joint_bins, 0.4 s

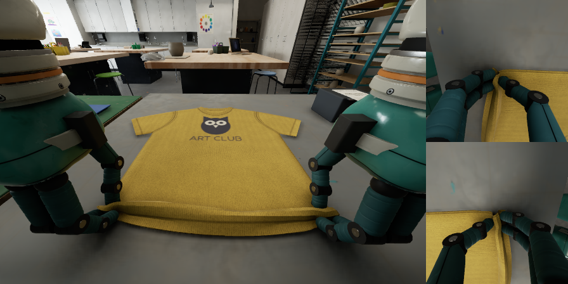R joints 78 62 -75 140 71 -85 -83, 294 -150 18, 0 0 -100, -100 1 0, 10, tips 0 -13 145, 12 13 146, -12 14 146. L joints 71 58 -66 139 -110 92 93, 300 144 18, 0 0 -100, 100 -1 0, 5, tips 0 10 146, 12 -11 146, -12 -12 146. Torso joints 442. Base. Head 0 35. Camera 192 0 198, 82 0 -57, 0 -100 0

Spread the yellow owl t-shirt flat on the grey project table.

128 128 128 127 129 128 127 0 128 133 128 128 123 128 128 124 128 128 128 128 128 128 128 128 0 128 128 128 128 131 128 128 131 128 128 128 128 128 128 128
